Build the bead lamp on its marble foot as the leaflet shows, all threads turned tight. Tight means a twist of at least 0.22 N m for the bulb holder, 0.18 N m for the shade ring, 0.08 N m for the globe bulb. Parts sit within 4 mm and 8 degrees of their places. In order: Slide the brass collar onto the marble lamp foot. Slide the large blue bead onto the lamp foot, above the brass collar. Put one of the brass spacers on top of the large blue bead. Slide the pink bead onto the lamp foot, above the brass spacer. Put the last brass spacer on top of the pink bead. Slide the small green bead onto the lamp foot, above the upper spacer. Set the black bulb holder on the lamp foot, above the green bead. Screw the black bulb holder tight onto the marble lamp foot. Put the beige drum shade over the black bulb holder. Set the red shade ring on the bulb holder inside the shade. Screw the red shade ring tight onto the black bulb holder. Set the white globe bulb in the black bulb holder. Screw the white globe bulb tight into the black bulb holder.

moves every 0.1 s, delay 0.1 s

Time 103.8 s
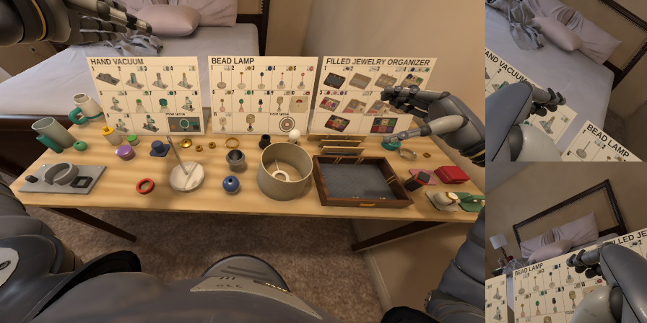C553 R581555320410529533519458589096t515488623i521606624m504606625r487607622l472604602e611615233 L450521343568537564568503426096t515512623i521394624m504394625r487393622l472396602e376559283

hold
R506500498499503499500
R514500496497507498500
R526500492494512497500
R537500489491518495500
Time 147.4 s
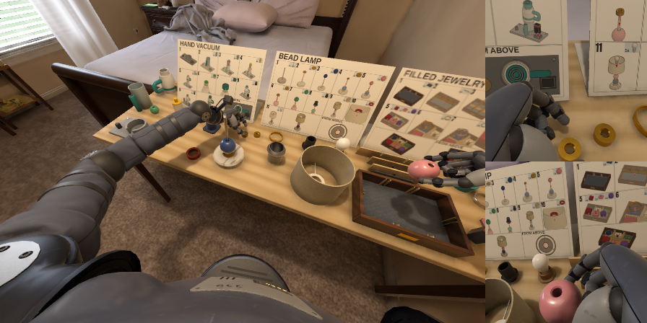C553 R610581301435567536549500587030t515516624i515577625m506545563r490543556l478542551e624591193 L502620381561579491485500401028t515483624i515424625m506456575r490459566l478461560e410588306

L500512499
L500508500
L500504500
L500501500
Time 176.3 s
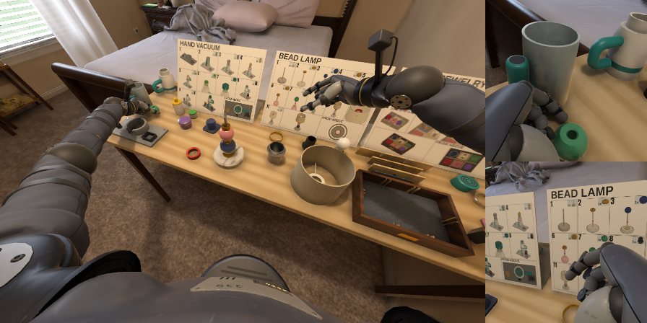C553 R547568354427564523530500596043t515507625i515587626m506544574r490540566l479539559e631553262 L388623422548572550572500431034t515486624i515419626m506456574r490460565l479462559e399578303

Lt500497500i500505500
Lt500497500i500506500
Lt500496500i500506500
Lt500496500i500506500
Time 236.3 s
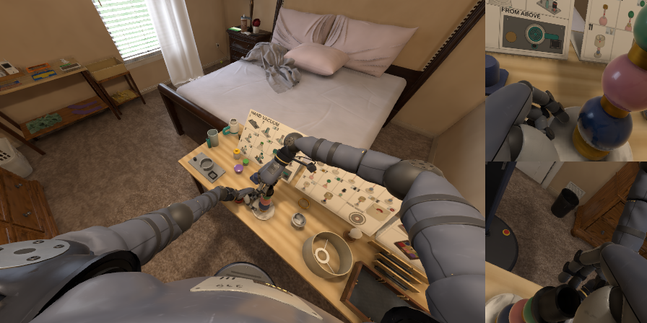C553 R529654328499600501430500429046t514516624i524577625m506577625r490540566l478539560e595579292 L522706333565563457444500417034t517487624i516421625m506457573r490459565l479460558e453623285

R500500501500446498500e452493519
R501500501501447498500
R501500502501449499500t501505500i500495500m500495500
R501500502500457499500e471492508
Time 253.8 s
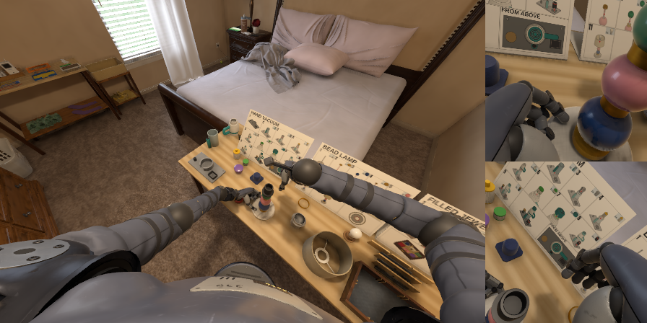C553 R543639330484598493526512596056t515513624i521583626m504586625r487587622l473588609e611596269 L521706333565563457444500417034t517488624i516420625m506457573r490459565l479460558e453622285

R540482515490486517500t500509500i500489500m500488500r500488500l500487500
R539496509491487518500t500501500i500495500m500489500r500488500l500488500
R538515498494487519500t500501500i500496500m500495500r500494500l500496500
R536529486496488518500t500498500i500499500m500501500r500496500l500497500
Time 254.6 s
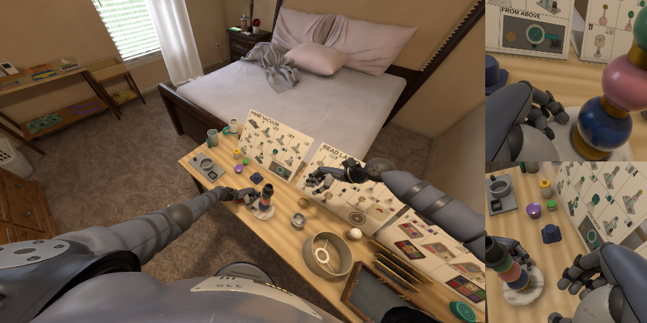C553 R572647322449580467478525594029t515526624i521568625m504570625r487570622l473572609e631585245 L521706333565563457444500417034t517488624i516421625m506457573r490459565l479460558e452623285

R522527458508491508500t500498500i500501500m500499500
R520529459508491507500
R518533461508491506500m500502501
R516537466508492505500
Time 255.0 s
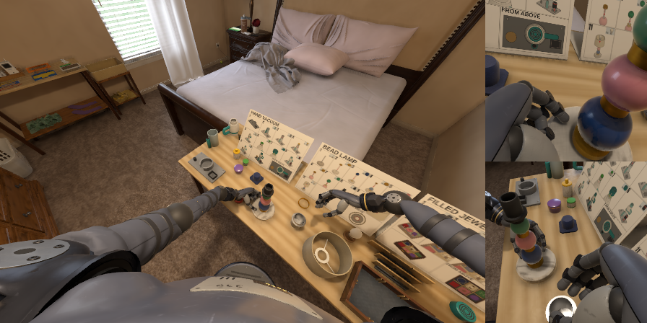C553 R581659304444578470464510593027t515526624i521568625m504569625r487570622l473572609e634585229 L521706333565563457444500417034t517488624i516420625m506457573r490459565l479460558e453623285

R511542474506494504500
R507543482504496503500e488523497
R503534490502498502500
R501522497
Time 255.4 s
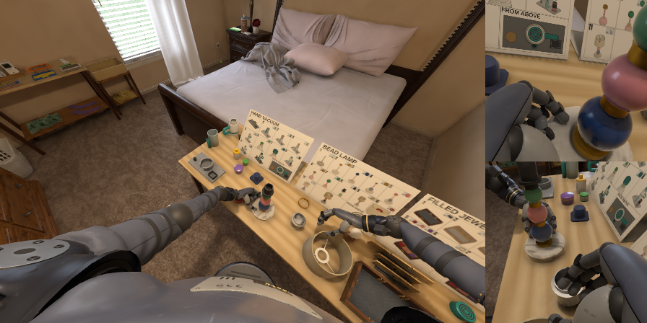C553 R585676293442577472457500590030t515524624i521569625m504569625r487570622l473572609e630593223 L522706333565563457444500417034t517488624i516420625m506457573r490459565l479460558e453623285

R500511500
hold
hold
R500501500
R500508500
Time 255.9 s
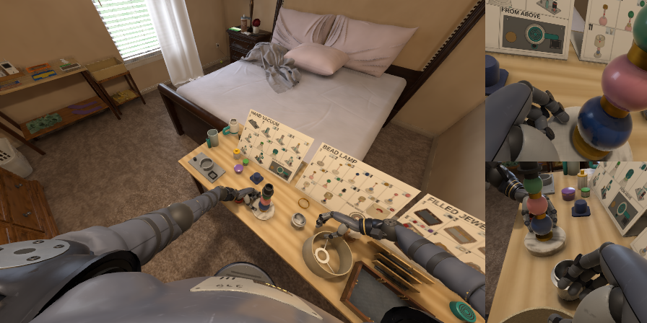C553 R586681293442576472457500590030t515524624i521569625m504569625r487570622l473572609e628597224 L522706333565563457444500417034t517488624i516420625m506457573r490459565l479460558e453623285

R500515500
R501520501
R501521501
R500517501
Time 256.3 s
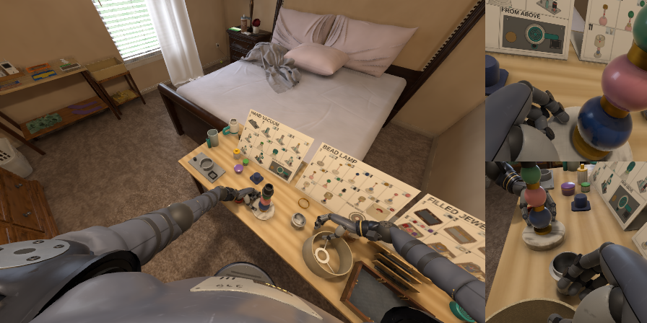C553 R586687293442576472457500590030t515524624i521569625m504569625r487570622l473572609e625601226 L522706333565563457444500417034t517488624i516421625m506457573r490459565l479460558e453623285

R500512500
R500506501
hold
hold
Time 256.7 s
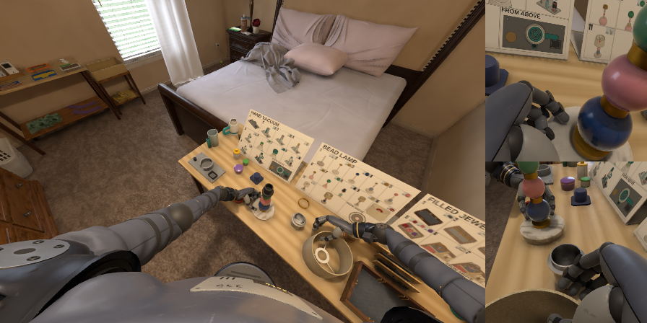C553 R586692293442576472457500590030t515524624i521569625m504569625r487570622l473572609e622605227 L522706333565563457444500417034t517488624i516420625m506457573r490459565l479460558e453623285

R500500500t500503500i500497500m500496500r500495500l500496500
Rt500504500i500496500m500495500r500494500l500495500
Rm500495500r500494500l500495500
Rt500503500i500496500m500495500r500494500l500495500
Rt500503500i500496500m500495500r500494500l500495500
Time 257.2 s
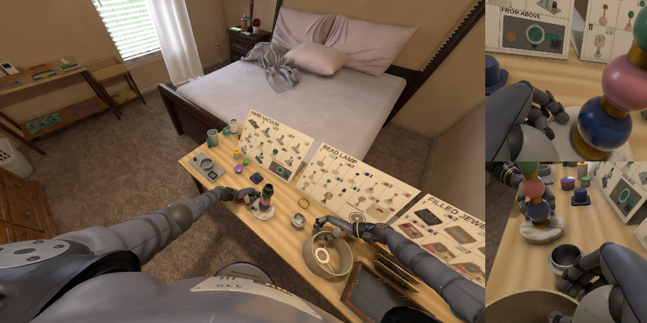C553 R586692293442577472457500590022t515528624i521565625m504565625r487564622l472567609e622605227 L522706333565563457444500417034t517488624i516420625m506457573r490459565l479460558e453623285

Ri500496500m500495500r500494500l500495500
Rt500503500i500496500m500495500r500494500l500495500
Rt500503500i500496500m500495500r500494500l500495500
Rt500503500i500496500m500495500r500494499l500495500
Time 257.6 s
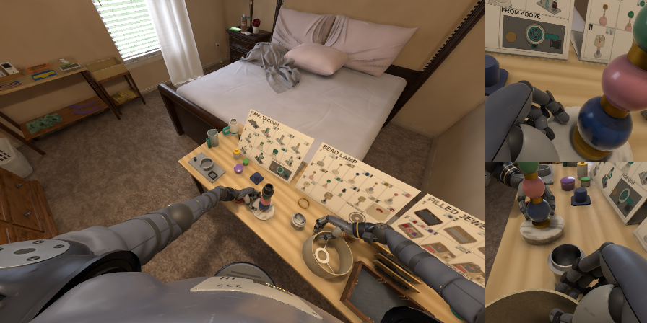C553 R586692293442577472457500590014t515531624i521561625m504559625r487557622l472561609e622604227 L522706333565563457444500417034t517488624i516420625m506457573r490459565l479460558e453623285

Rt500504500i500496500m500495500l500495500
Ri500496500m500495500r500498500l500495500
Rt499504500i500496500m500499499
Rt499504500i500495500
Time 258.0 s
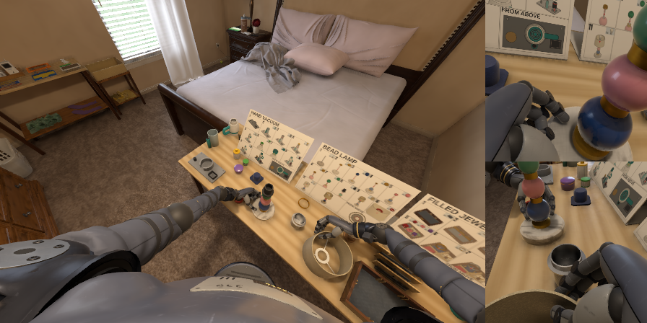C553 R586692293442577472457500590005t516535624i521556625m504553626r487551621l472554609e622604227 L522706333565563457444500417034t517488624i516421625m506457573r490459565l479460558e453623285

Rt500504500i500496500m500502500
Rt500504500
Rt501505499i500497499m500499500r500497500l500497500
Rt502516494i499491496m500495498
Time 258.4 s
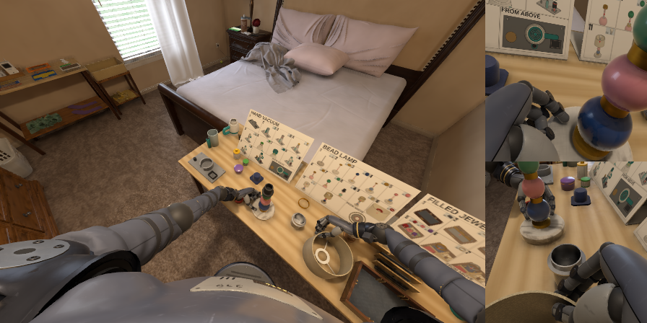C553 R586692293442577472457500590000t515538624i521552626m504554625r487551622l472552609e622604227 L522706333565563457444500417034t517488624i516420625m506457573r490459565l479460558e453623285

Rt503526487i498485493m501492496
Rt504528486i498484492r501495498
Rt504528487i499482492m501492497r501494497l501499500
R500495501t504527487
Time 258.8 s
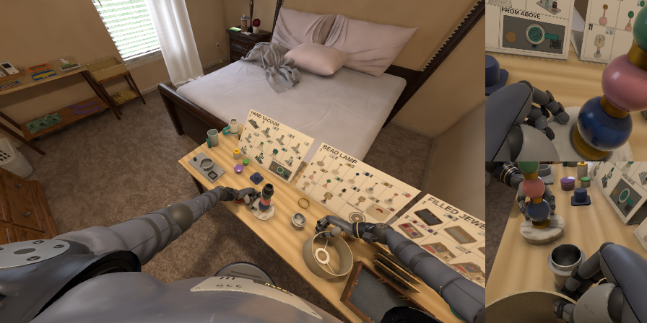C553 R586692293442577472456500590000t515541623i520552625m504552624r487548622l472550609e622604227 L522706333565563457444500417034t517488624i516420625m506457573r490459565l479460558e453623285

R500488501i496483492
R501481500t503528486m500494496
R500475500
R499467502e517475494
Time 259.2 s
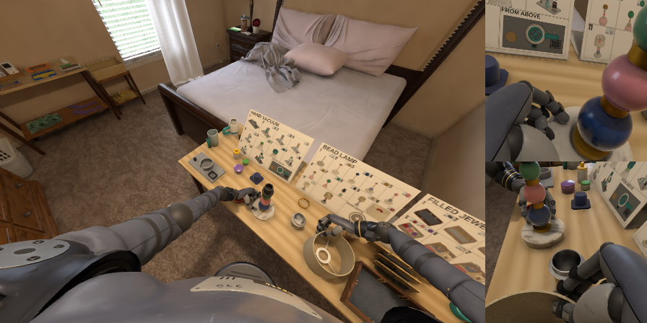C553 R586687293442577472457500590000t516540624i522551625m505551625r487547622l473549609e625601225 L522706333565563457444500417034t517488624i516421625m506457573r490459565l479460558e453623285

R498460504
R496458506500501500500
R494458508
R492459511500502501500
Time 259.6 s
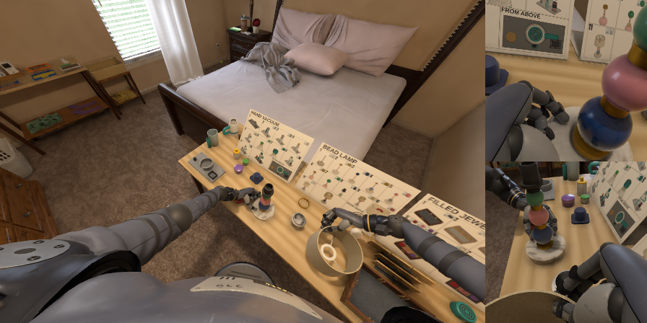C553 R585671294442577473457500590000t516540624i522551625m504551624r487547621l473549609e632590223 L522706333565563457444500417034t517488624i516421625m506457573r490459565l479460558e452623285

R490461514500503501500
R488463517499503500500
R486465519499504500500
R483468522500505501500
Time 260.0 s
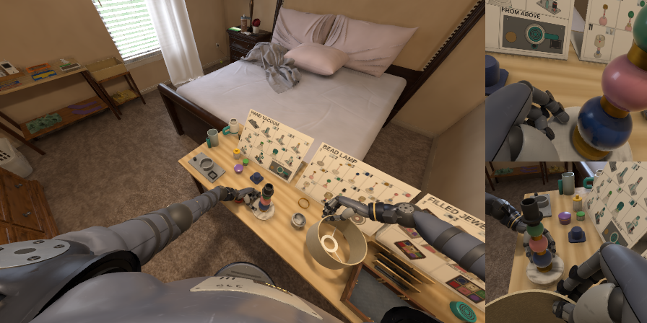C553 R580653300441577475460500592000t516540624i522551625m504551624r487547621l473549609e635581223 L522706333565563457444500417034t517488624i516420625m506457573r490459565l479460558e452623285

R481470524500505501500
R480472526500505500500e500497515
R479474527500506500500e500498517
R479475527501506501500
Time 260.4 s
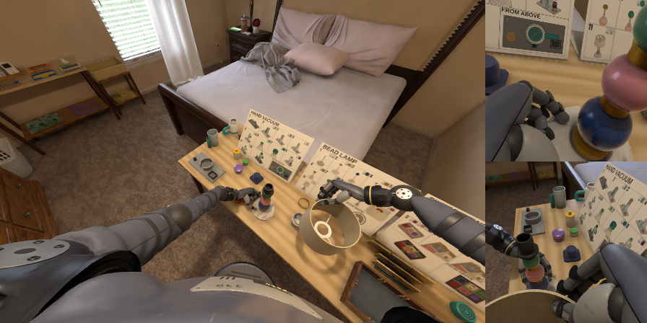C553 R572640310439577479467500594000t516540624i522551625m504551624r487547621l473549609e636579227 L522706333565563457444500417034t517488624i516420625m506457573r490459565l479460558e453623285

R478475526501506501500
R477475526500507500500
R477476526500508500500
R476477527501508500500
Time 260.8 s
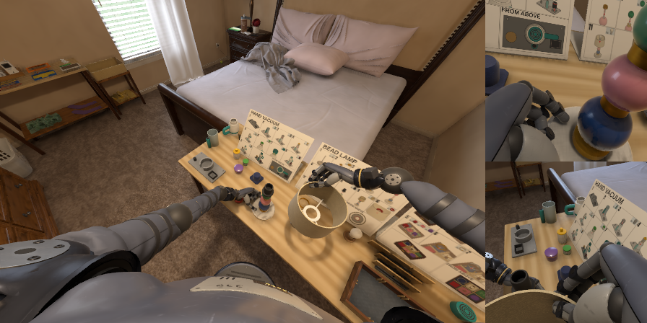C553 R562629321437577486476498597000t516540624i522551625m504551624r487547621l473549609e635580235 L522706333565563457444500417034t517488624i516420625m506457573r490459565l479460558e452623285

R474479527501508500500
R472484526501509500500
R470488526501510501500
R469495527501510501500
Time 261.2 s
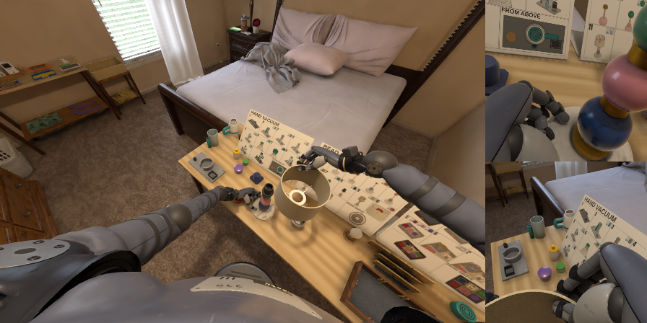C553 R551620333436577495488497599000t516540624i522551625m504551624r487547621l473549609e631583246 L522706333565563457444500417034t517488624i516421625m506457573r490459565l479460558e452623285

R469502526501510500500
R472509523501509500500
R477513518501508500500
R485514511t502528486i497482491m500495498
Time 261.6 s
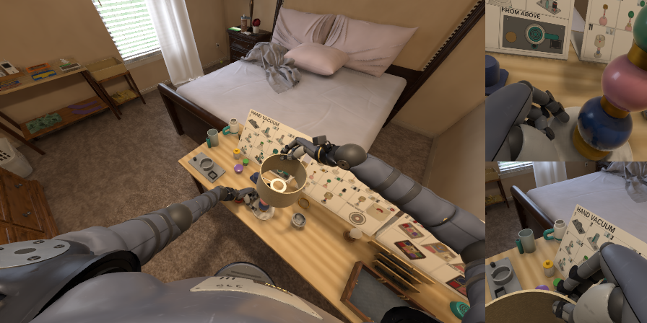C553 R538620344436576505502495600000t516540624i522551625m504551624r487547621l473549609e622592257 L522706333565563457444500417034t517488624i516421625m506457573r490459565l479460558e452623285

R493511505500502500500
R499507502
hold
hold
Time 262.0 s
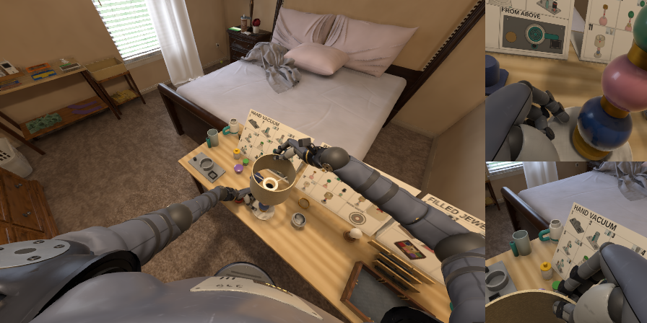C553 R534625347436576508507495600000t515540624i521551625m504551625r487547621l473549609e618597260 L522706333565563457444500417034t517488624i516421625m506457573r490459565l479460558e452623285

hold
R499502501499500500500
R499504501498500500500
R499506502497500501500
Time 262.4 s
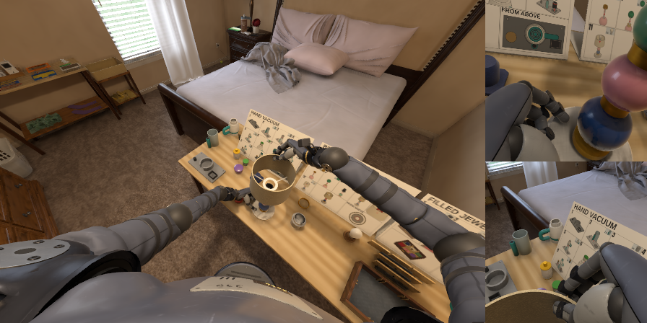C553 R533626347436576508507495600000t515540624i521551625m504551625r487547621l473549609e617597260 L522706333565563457444500417034t517488624i516421625m506457573r490459565l479460558e452623285

R500506502
R500505502498500500500
R499504501498500500500
hold
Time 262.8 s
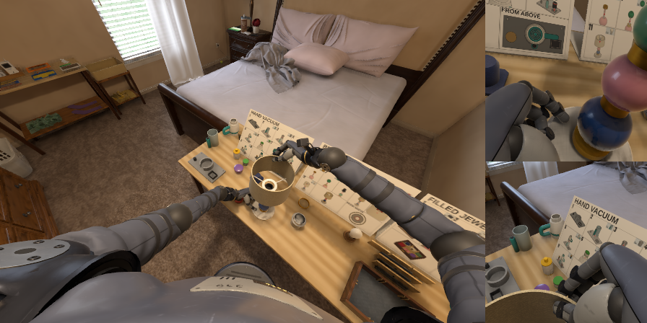C553 R533628348435576506507498600000t515540624i521551625m504551625r487547621l473549609e617598260 L522706333565563457444500417034t517488624i516421625m506457573r490459565l479460558e452623285

hold
hold
R501503501
R501506500
R500507500
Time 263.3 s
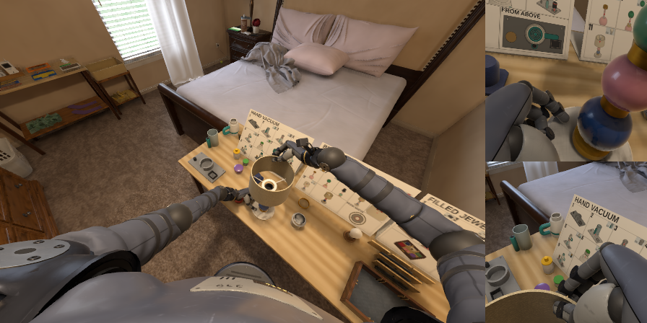C553 R533629348435576505507499600000t515540624i521551625m504551625r487547621l473549609e616598261 L522706333565563457444500417034t517488624i516420625m506457573r490459565l479460558e452623285

R500506500
R500506501
R500507501
R500510500
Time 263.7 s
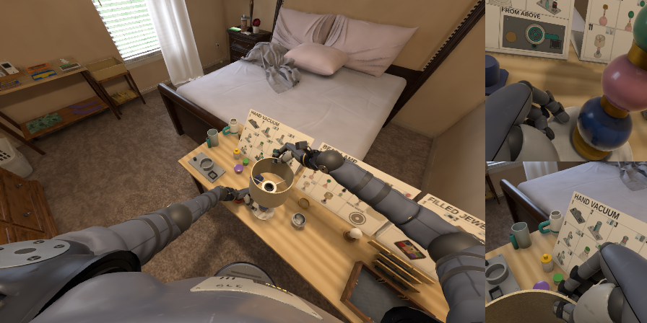C553 R533632348435576505507499600000t515540624i521551625m504551625r487547621l473549609e616599260 L522706333565563457444500417034t517488624i516421625m506457573r490459565l479460558e452623285

R500513500
R500514501
R500513501
R501510500
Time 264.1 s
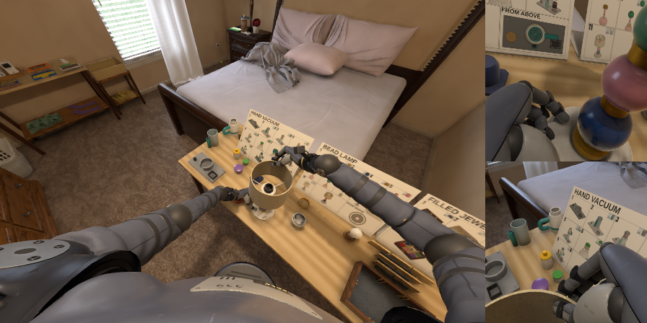C553 R533637348435576505507499600000t515540624i521551625m504551625r487547621l473549609e615601259 L522706333565563457444500417034t517488624i516421625m506457573r490459565l479460558e452623285

R501507500
Re500498501
R500501501
hold
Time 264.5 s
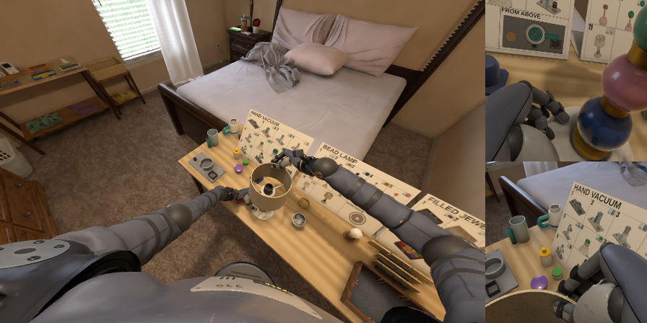C553 R533640348435576505507499600000t515540624i521551625m504551625r487547621l473549609e614602259 L522706333565563457444500417034t517488624i516420625m506457573r490459565l479460558e452623285

R500501500
hold
hold
L498498500
Rt501528486 L496493501
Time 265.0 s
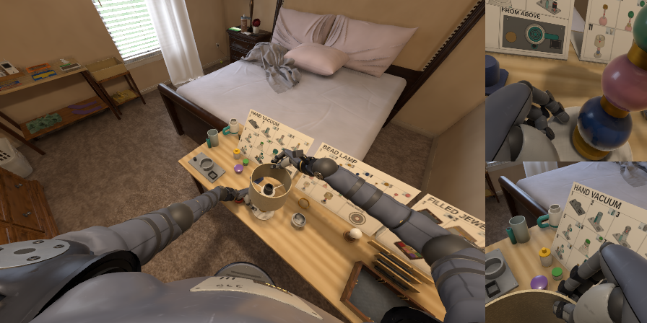C553 R533640348435576505507499600000t515540624i521551625m504551625r487547621l473549609e614602259 L522706333565563457444501417034t517488624i516420625m506457573r490459565l479460558e453623285

L490490505
L484490510t500501500i500498500m500500502r500500501l500501501
L484492511
L487494509m500500501
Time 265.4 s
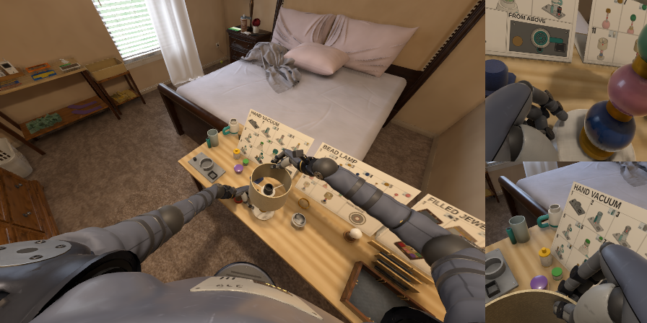C553 R533640348435576505507499600000t515540624i521551625m504551625r487547621l473549609e614602259 L517703335564563457444500417038t515490624i515417625m506457573r490459565l479461558e445623284

L493498505
Lt499501500
hold
hold
